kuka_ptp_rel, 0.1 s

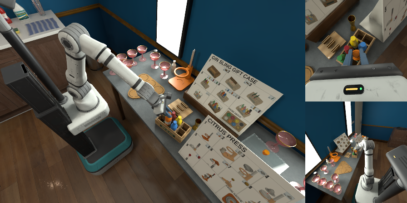R joints 62 18 110 30 19 -42, 375 -512 160, 41 -43 -81, -72 -69 0, 20. Torso joints 400. Base. Camera 9 -796 857, 40 47 -79, 77 -64 0

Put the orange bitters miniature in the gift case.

PTP_REL {A1 0.05, A2 0.17, A3 0.18, A4 0.64, A5 -0.28, A6 -0.70}
GRIP(0.2)
